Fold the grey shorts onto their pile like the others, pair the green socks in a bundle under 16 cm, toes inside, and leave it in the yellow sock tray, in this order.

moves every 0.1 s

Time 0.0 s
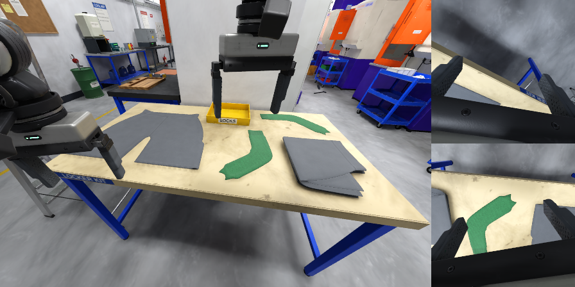C537 R522532319500600500401500483110e588489294 L443557296500600500401500483110e386512252 E491537

hold
E508510
E527535
E551567
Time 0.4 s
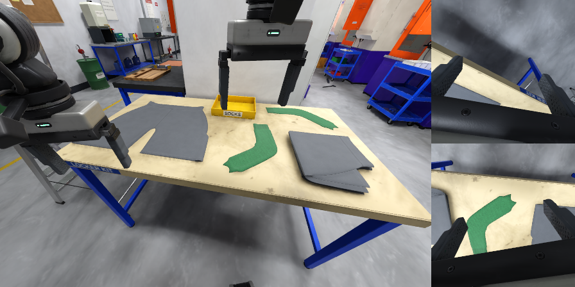C541 R527530318500600500401500489110e592487290 L447555300500600500401500489110e388511260 E494542

E570594
E576602
E567590
E545559
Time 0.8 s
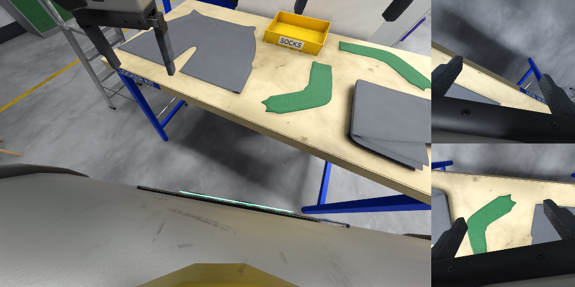C563 R550523315500600500401500516110e605481270 L468548319500600500401500516110e401504297 E510563

hold
hold
hold
hold
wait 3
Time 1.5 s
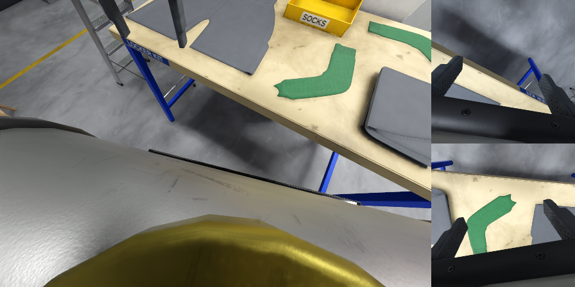C569 R557522313500600500403500524110e608479264 L475547324500600500403500524110e406502307 E514569

B500500505
B500500515
B500500528
L499500500 B500500539
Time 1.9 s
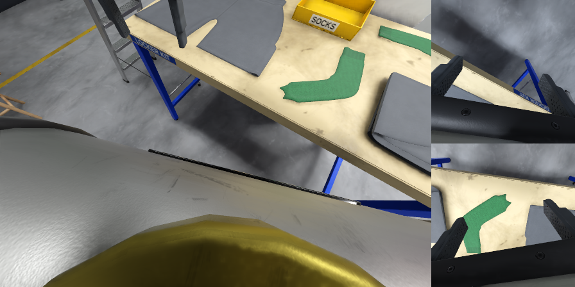C569 R557522313500600500403500524110e608479262 L475547324500600500403500524110e407502309 E514569

R499500500 B500500549
B500500558
R499500501 L499500500 B500500565
B500500571
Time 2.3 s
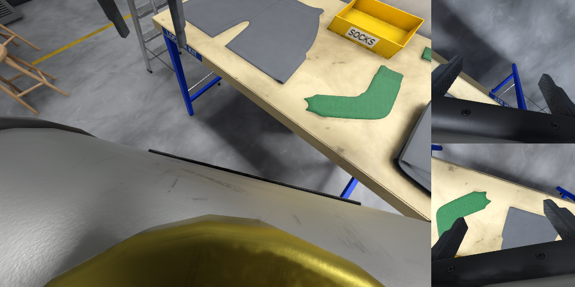C569 R557522313500600500403500524110e609479261 L475547324500600500403500524110e408502309 E514569

B500500575
B500500577
B500500577
B500500576
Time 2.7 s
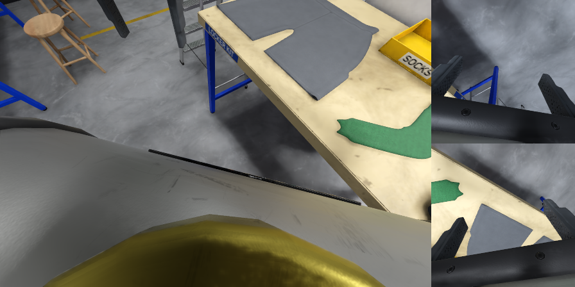C569 R557522313500600499403501524110e609479261 L475547324500600500403500524110e408503310 E514569

B500500572
B500500567
B500500560
B500500552
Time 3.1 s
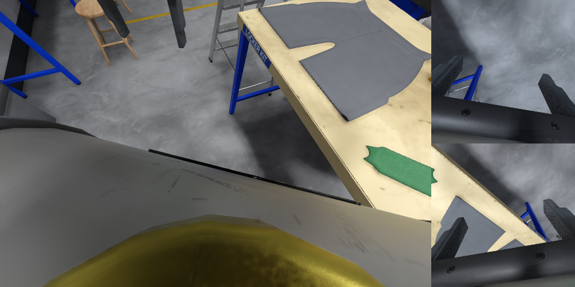C569 R557522313500600499403501524110e608479262 L475547324500600500403500524110e407503309 E514569

B500500542
B500500531
R501500499 L501500500 B500500519
hold
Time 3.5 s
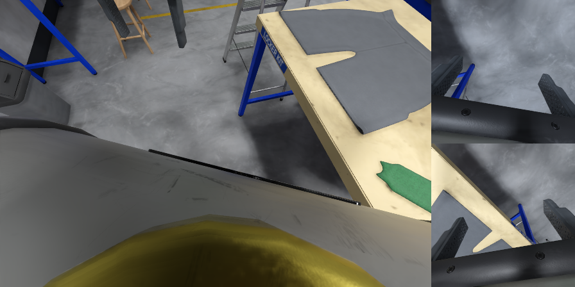C569 R557522313501600499403501524110e608479264 L475547324500600500403500524110e406503307 E514569

L501500500 B504500502
L501500500 B512500502
B521500504
B530500505
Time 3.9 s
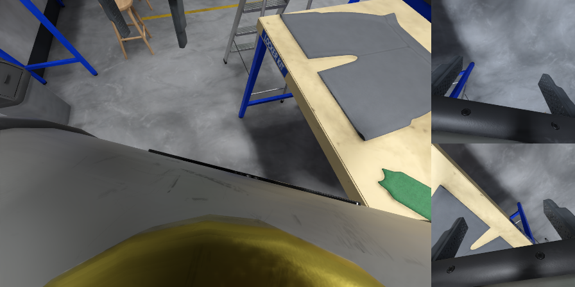C569 R557522313500600500403500524110e608479262 L475547324500600500403500524110e406502306 E514569

B538500506
B545500508
B551501509
B556501510
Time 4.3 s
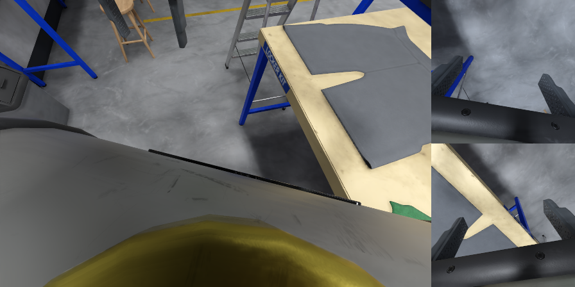C569 R557522313500600500403500524110e607479260 L475547324500600500403500524110e406502305 E514569

B561501511
B565500512
B568500512
B570501512
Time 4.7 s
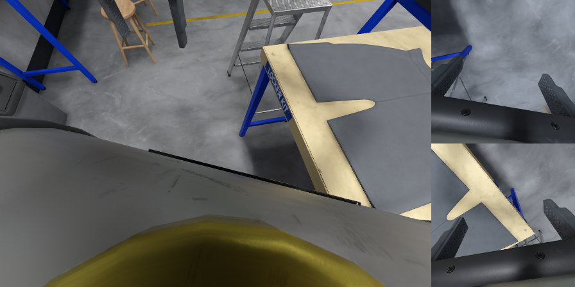C569 R557522313500600500403500524110e607479259 L475547324500600500403500524110e405502304 E514569

B571501512
B570501512
B568501512
B565501512
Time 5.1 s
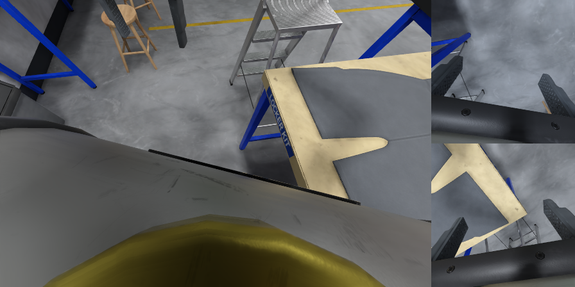C569 R557522313500600500403500524110e607479260 L475547324500600500403500524110e405502304 E514569

B561501511
B557500510
B551500509
B545500508
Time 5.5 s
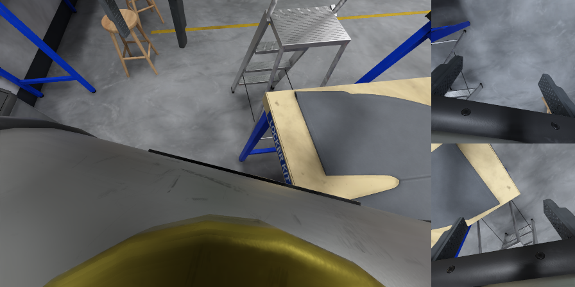C569 R557522313500600499403500524110e608479263 L475547324500600500403500524110e406502307 E514569

B538500506
B530500505
B521500504
B513500503
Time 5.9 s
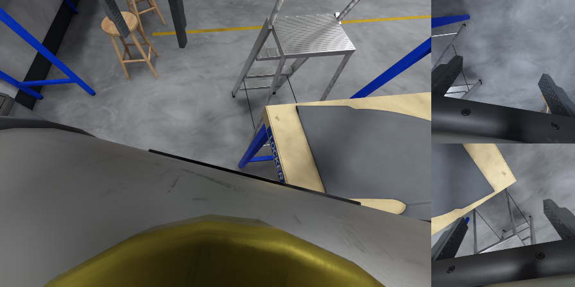C569 R557522313500600499403500524110e608479263 L475547324500600500403500524110e406502306 E514569

hold
hold
hold
hold
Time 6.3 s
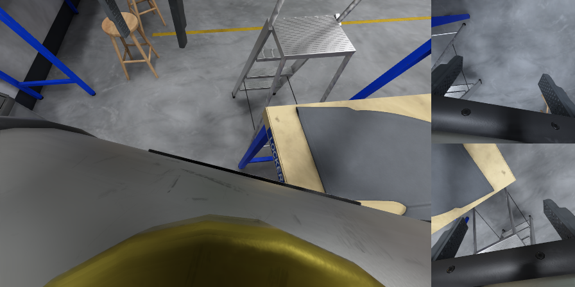C569 R557522313500600500403500524110e608479264 L475547324500600500403500524110e406502307 E514569

hold
E497499
E482495
E455486
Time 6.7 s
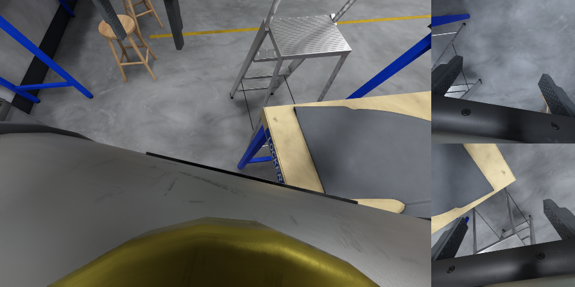C568 R554522314500600500402500521110e607479267 L472547322500600500402500521110e403503303 E512568

E423475
E391465
E367457
E353453
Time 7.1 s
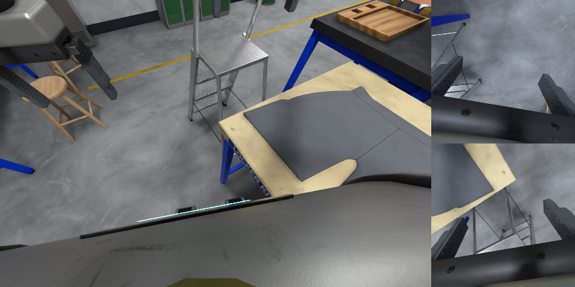C559 R514524325500600500403500474110e582482307 L437549295500600500403500474110e384505247 E485559

E350452
E358455
E377461
E406470
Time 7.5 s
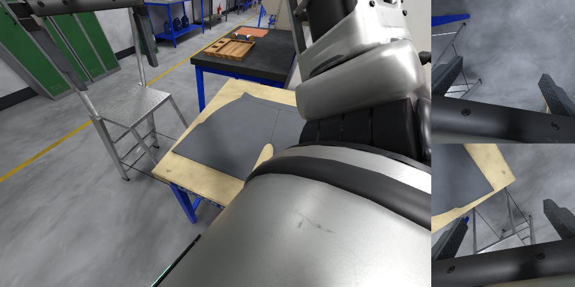C548 R461528310501600500435500424110e528485334 L415553243500600500435500424110e398508173 E451549

E442481
hold
hold
hold
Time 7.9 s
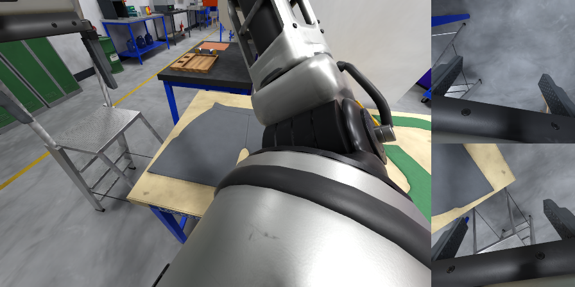C546 R450529302500600500446500416110e513486335 L414553229500600500446500416110e408509158 E443546

hold
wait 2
R502502505500501500500 L502500504500498500500
R504504510500503500497 L503501509500496500497
R507507517501505500500 L505502515500493500500
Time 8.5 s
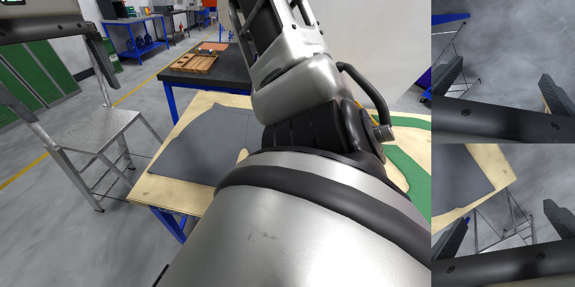C546 R451529304500600500445500416110e514487337 L414554230500600500448500415110e407509159 E443546

R509510522501506500497 L507502519501490499496
R512512527502507500500 L509503522501488499500
R513513531502509500497 L510504525500487499497
R514514532502509500500e522510510 L510505526501486500500
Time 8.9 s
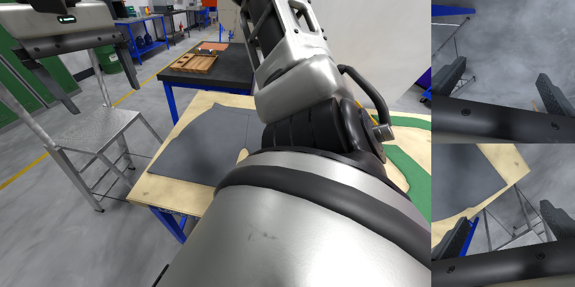C546 R455534316500600503436502423101e521491341 L418555240501600501464501407101e405506169 E443546

R514514532501509501497e522510509 L510506526501486500497
R514513530502509501500e521511509 L511506526501486499500
R514514531502509500500e519512508 L511506526501486499497
R514515531502509500500 L511507525501486499500
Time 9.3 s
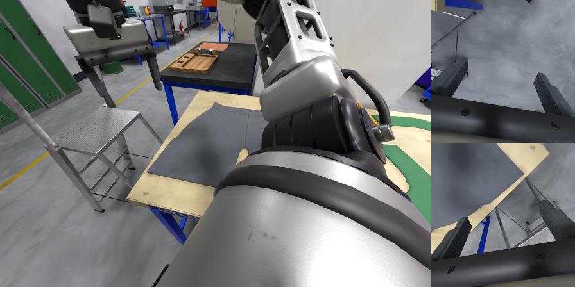C546 R461541329500600505426503433098e530496345 L423558251502600502485502401095e404504180 E443546

R514515531502509500495 L511507525501486499497
R514515531502509500500 L511507525501487500500e503494526
R514515531502509500497 L511508525501487500500
R515515530502508500500 L511508525501486499500
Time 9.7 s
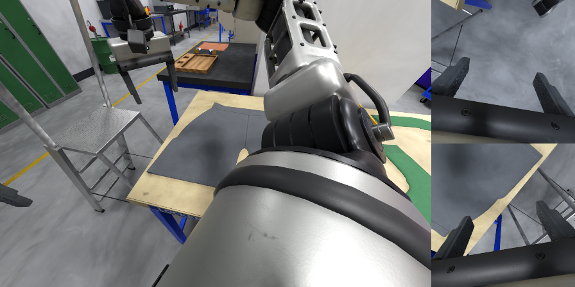C546 R468547343500600507417505444090e538502348 L427561262502600503506503400092e405503192 E443546

R515516530502508500497 L511508525501486499495
R514516530502509501500 L511509525501486500500
R514516530502509501497 L511509524501486500497
R515516530502509500500e514509500 L511509524501487499500
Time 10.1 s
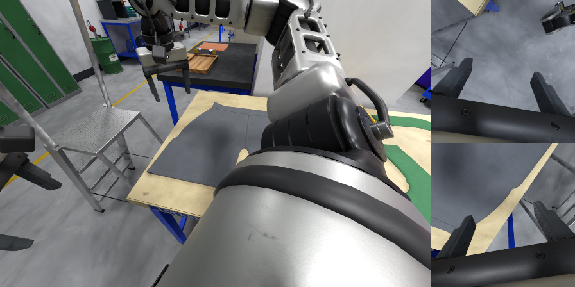C546 R474554356501600510411505455084e545509349 L432565273502600504527504404084e407503203 E443546

R515516530502509500500 L512509524501487499497
R515516529502509500500 L512510524501486499500
R516516529502509500495 L512510523501486499497e510499524
R515516529502509501500 L512510523501486500500
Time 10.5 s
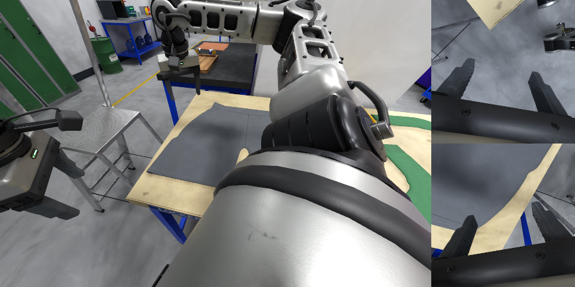C546 R481561369502599512406506468079e550513349 L437569283502600506546504412078e410504213 E443546

R515517529502509501497 L512509523501486500497
R516517529501509500500 L512510523501486499500
R515517529501508500496 L511511523501487499497
R515517528502508501500 L512512523501487499500
